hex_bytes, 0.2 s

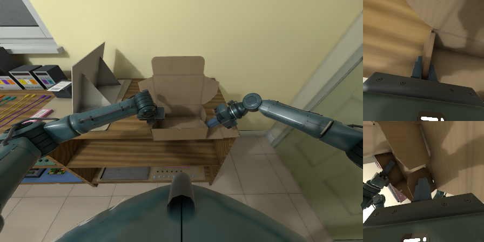R 118 418 385, -74 67 4, 67 74 -4, 0. L -131 430 439, -2 87 50, 100 0 3, 9. Base. Head 0 45. Camera 1262, 0 71 71, 100 0 0

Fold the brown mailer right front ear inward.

75D77793C800800800FF2800800800800800800FFF800800800800800
